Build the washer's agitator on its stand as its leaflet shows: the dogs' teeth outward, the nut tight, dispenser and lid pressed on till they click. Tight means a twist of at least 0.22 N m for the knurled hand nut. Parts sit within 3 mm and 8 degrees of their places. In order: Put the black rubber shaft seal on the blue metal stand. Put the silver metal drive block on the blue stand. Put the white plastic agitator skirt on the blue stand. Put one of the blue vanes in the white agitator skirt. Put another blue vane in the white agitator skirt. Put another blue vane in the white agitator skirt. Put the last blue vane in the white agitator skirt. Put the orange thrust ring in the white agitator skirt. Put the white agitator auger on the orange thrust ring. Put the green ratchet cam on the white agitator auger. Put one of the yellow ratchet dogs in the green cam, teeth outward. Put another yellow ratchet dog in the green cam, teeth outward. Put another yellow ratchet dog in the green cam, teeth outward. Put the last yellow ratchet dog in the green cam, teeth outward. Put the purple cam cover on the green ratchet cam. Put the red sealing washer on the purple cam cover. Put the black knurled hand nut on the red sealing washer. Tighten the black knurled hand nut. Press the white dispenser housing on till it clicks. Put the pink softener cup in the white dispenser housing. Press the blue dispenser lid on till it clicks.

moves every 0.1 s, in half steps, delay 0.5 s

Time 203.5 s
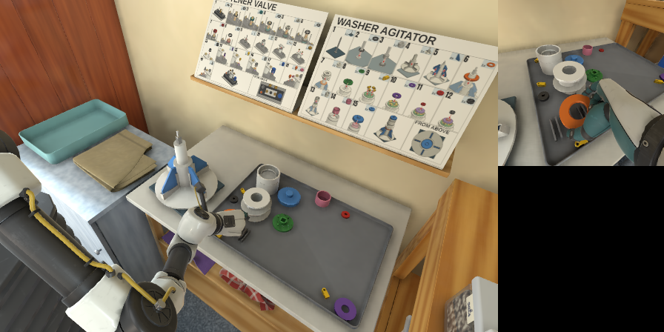C543 R491685388491585552598500518054t515500624i515594625m506544567r490541560l479541554e460611287

R494492516500490500500t501512501i501488501m500501498r500501499l500500499
R490484532500482500500i501487501r500501498l500500498
R484476548500474500500t500514501i500486501m500501498
R478468562500466500500m500500498r500501498
R477462567500464500500
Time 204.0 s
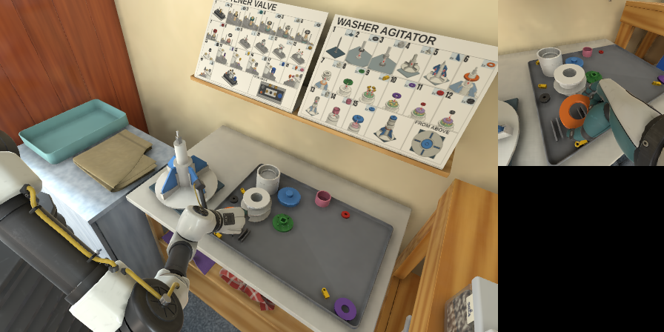C543 R490683388491585552598500518054t515500624i515594625m506544567r490541559l479541553e462609287

R476460565500464500500
R478458562500462500500
R478458562498462501500
R479456560498462501500
R479452558500462500500
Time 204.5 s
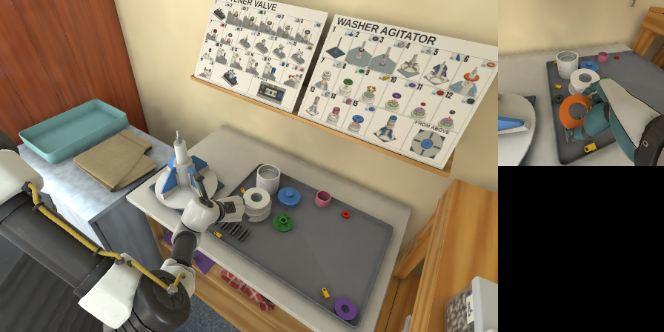C543 R487679398481585550593500536053t515501625i515593625m506545564r490542557l478541552e465608291

R478450556500464500500
R478448556500464500500
R480448553498464501500
R479446551498462501500
R476442548500462500500
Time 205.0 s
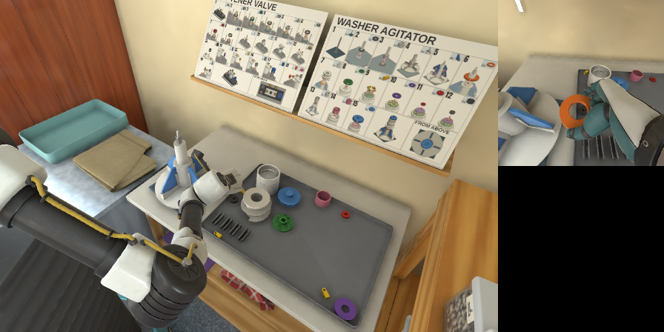C543 R482670413466585541578501563053t515501625i514593625m506544563r490543556l478541551e470606301

R475440546500462500500
R475438544500462500500
R474438542500462500500
R473438539499462498500
R472434535499462498500
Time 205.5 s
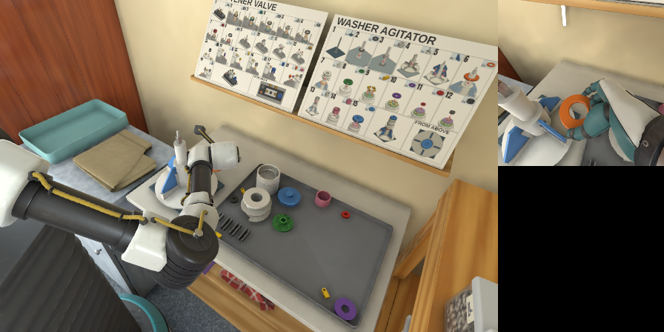C543 R476657427454585527552501585053t515501625i514593625m506544563r490543556l478541551e474605315

R471434531500464500500
R468434526498464501500
R459436516498462501500
R452440507500462500500
R443458491499464498500
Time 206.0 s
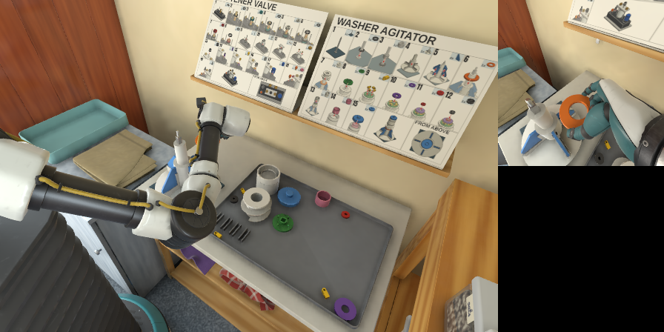C543 R469640439447585507516501599053t515501625i514593625m506544563r490543556l478541551e470609334

R438480478499464498500
R439506467500462500500
R447526467500466500500
R464550475498476501500
R482568486498488501500
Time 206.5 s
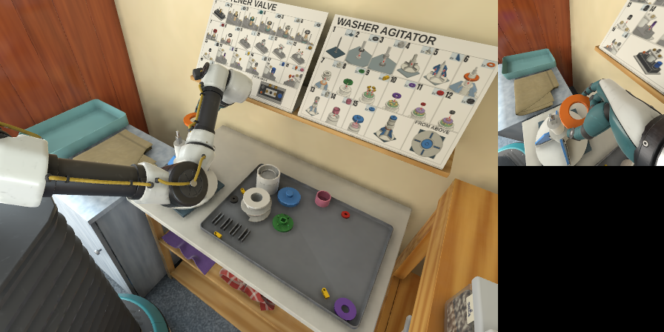C543 R460623445448584488481502598053t515501625i514593625m506544563r490543556l478541551e463607355

R494566493
R497550497
R498524499
hold
hold
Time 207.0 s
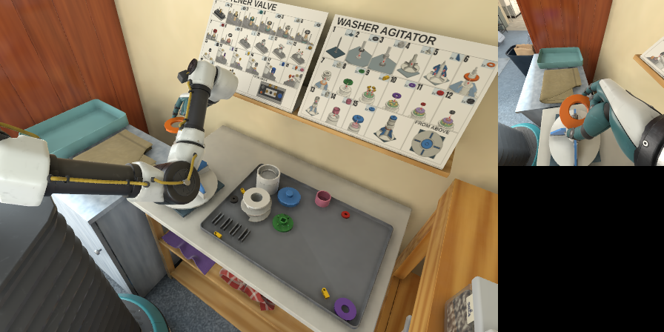C543 R446628438455585473453503588053t515501625i514593625m506544563r490543556l478541551e458611358

hold
hold
hold
R497494497
hold
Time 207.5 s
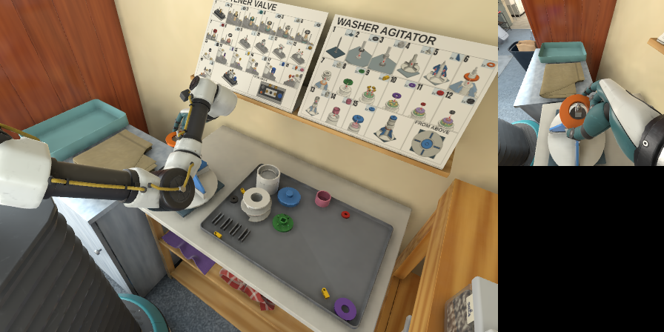C543 R446639437455585472451503587053t515501625i514593625m506544563r490543556l478541551e456615357

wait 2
R501502496502500499500
R503508495
R501508496
R499506498
R498506499
R498506499
R498506499
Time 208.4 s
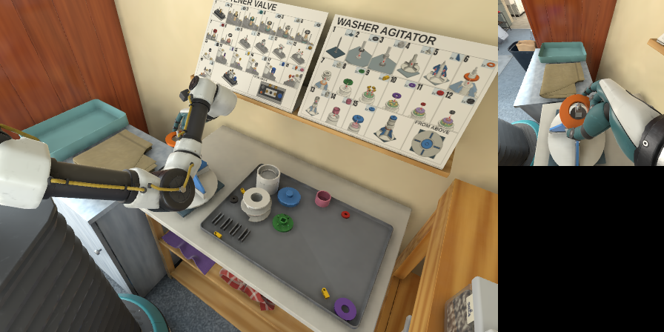C543 R446639437455585472451503587053t515501625i514593625m506544563r490543556l478541551e456615356

R498506499
hold
hold
hold
R497518497
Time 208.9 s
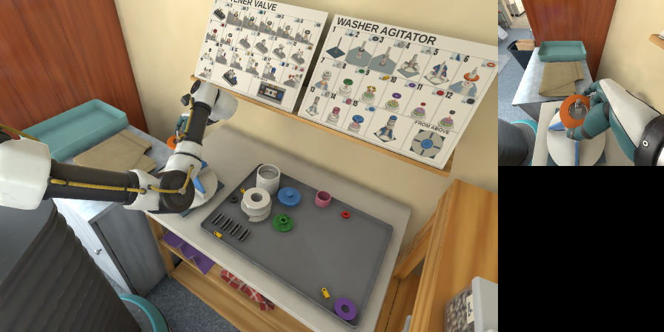C543 R446642436455585472451502587053t515501625i514593625m506544563r490543556l478541551e456616355

R497540497t500513500i502486501l500501499
R498554499
R499554498
R498550499
R498546499
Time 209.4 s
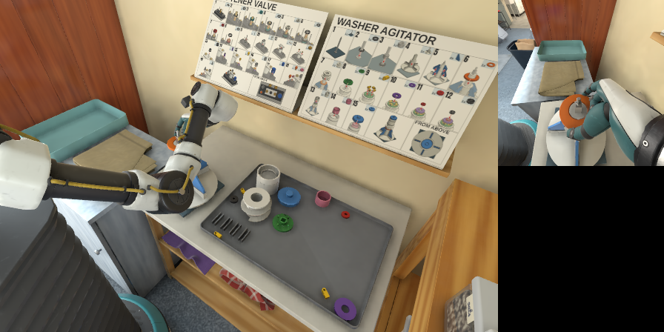C543 R446643437455585472451502587053t515501625i514593625m506544563r490543556l478541551e455616356

R498534499
R498520499
R498506499
hold
hold
